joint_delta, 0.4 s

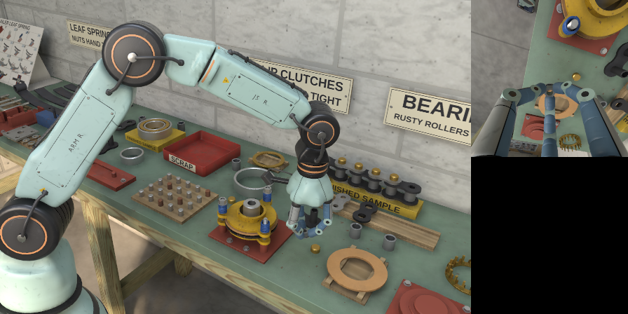R joints 49 23 90 10 61 -41, 334 -389 120, 0 0 -100, 98 -22 0, 11, tips 0 -14 147, 13 7 147, -10 7 146. Torso joints 160. Base. Camera -337 -685 707, 71 51 -49, 59 -81 0

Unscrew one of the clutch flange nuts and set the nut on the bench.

R492536533505429971489t500513494i482490489m513492492 B500500500
